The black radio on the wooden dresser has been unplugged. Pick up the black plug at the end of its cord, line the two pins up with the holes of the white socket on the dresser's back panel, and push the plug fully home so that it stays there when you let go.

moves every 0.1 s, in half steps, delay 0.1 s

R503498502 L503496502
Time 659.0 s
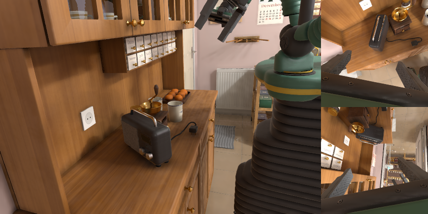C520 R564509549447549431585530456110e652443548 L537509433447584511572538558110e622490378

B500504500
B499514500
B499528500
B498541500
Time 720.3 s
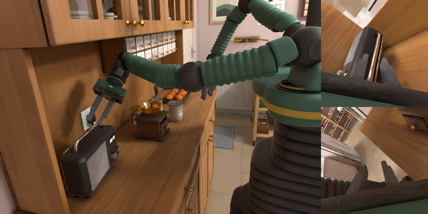C520 R550582505470552420442556559034e610480548 L436576429459567439410460516030e522538418

hold
hold
L501500496500500500497
L497504490500500500494
L493512485
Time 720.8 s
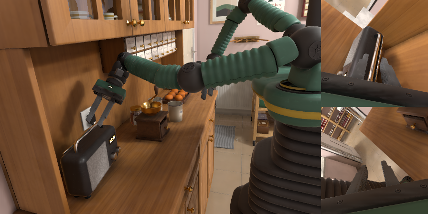C520 R550582505470552420442556559034e610480548 L436576428459567439410460516028e522538417

L490518480499502502500
L488520479
L488518479
L492512484
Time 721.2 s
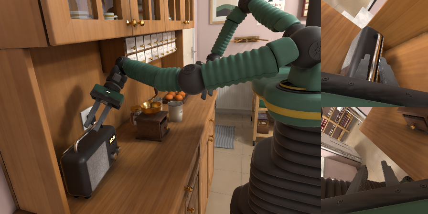C520 R550582505470552420442556559034e610480548 L434580425458567438410459517024e522539416

L495508489
L499502494
hold
hold
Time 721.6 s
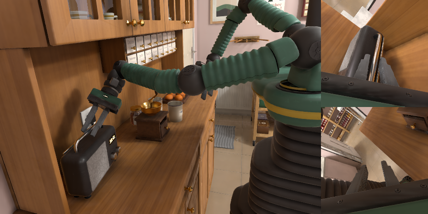C520 R550582505470552420442556559034e610480548 L432583423458567438410459517024e522540416

L501496498500500500476
hold
hold
hold
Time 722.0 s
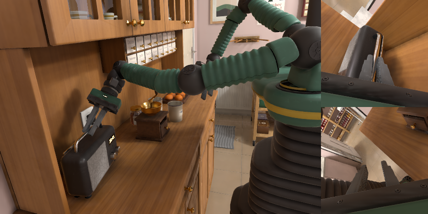C520 R550582505470552420442556559034e610480548 L431583423458567438410459518012e522539416

hold
hold
hold
L506496499
L507496497
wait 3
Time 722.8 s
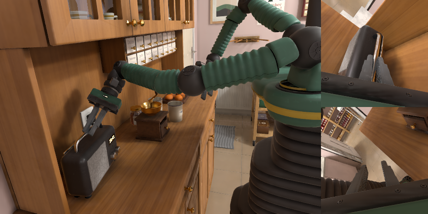C520 R550582505470552420442556559034e610480548 L432583423457566438411459518012e522540415

L505492496
L507490497
L508484499500502500500
L514480500500508500500
L529476508500520500500
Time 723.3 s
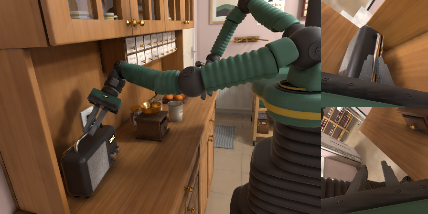C520 R550582505470552420442556559034e610480548 L432583423457567439411459518012e522541414

L543480516499534502500
L548480519499540502500
L543484519499540502500e521548439
L537488521497540500500e523540447
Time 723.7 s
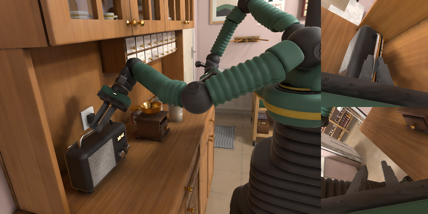C520 R550582505470552420442556559034e610479548 L438580426445567451417459537012e523550399

L534492522497540500500e523532447
L531490522499540502500
L531490522500542500500
L531488522500542500500
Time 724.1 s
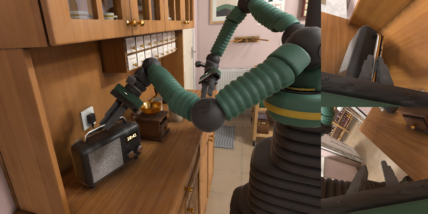C520 R550582505470552420442556559034e610480548 L445580430433567469431459560012e528558386

L529488521499540502500
L527490524499540502500
L527492524500542500500
L525490523500542500500
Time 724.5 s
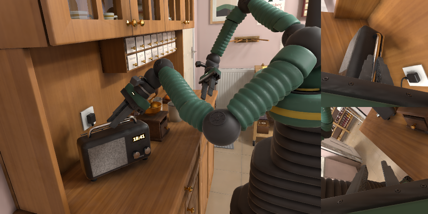C520 R550582505470552420442556559034e610480548 L450580435426567491453459578012e534562376

L527490524499540502500
L527490524499540502500
L527492527500542500500
L526490526500540500500
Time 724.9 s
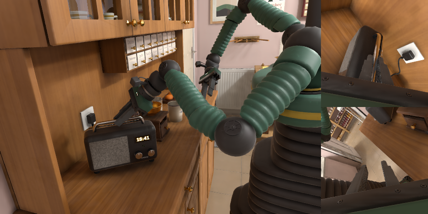C520 R550582505470552420442556559034e610480548 L455580440427567514479459589012e540564367

L527490527499540502500
L526490526497536500500e510496483
L523490523498532499500e505496489
L517490517500522500500e501494491
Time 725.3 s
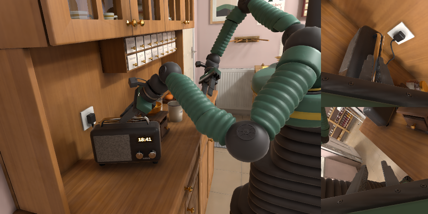C520 R550582505470552420442556559034e610480548 L459580445434567534506459591012e544563361

L513490509500512500500
L509490504500506500500
hold
hold
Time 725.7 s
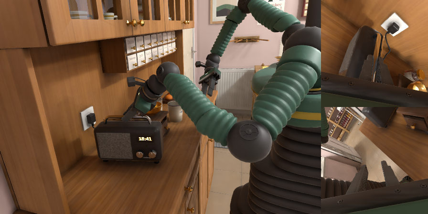C520 R550582505470552420442556559034e610480548 L460580448438567542516459590012e544562359

hold
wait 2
L507490500
L509490501
hold
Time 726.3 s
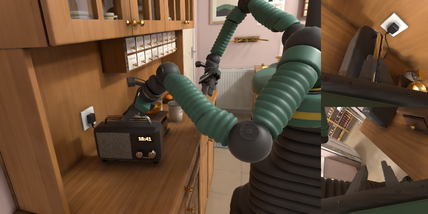C520 R550582505470552420442556559034e610480548 L460580448438567542516459590012e544563359

hold
L507490500
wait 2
L508490503500504500500
L511490505500510500500
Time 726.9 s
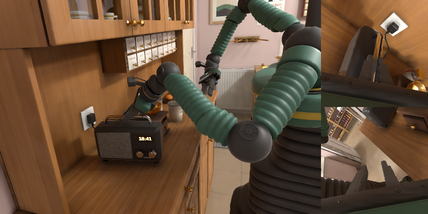C520 R550582505470552420442556559034e610480548 L461580448438567542516459590012e544563360

L513490512500516500500
L517490517500520500500
L520490524500526500500
L523492526500528500500
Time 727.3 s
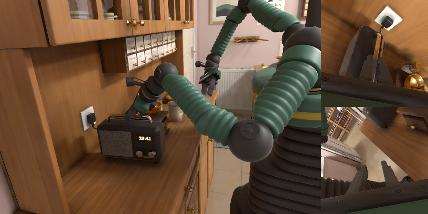C520 R550582505470552420442556559034e610480548 L463580452444566550528459587012e544561358

L522496528498526499500
L522500528498522499500
L514500518500514500500
L511502505
